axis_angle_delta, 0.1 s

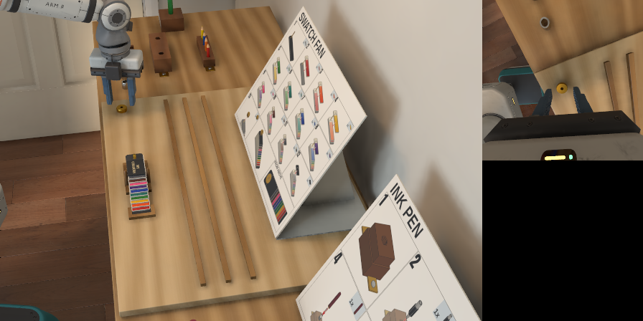R 459 271 51, 0 0 -100, 100 0 0, 42. Camera 861 -1154 1003, -7 79 -61, 100 9 0

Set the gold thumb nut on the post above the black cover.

position: 0.0 0.0 -1.2
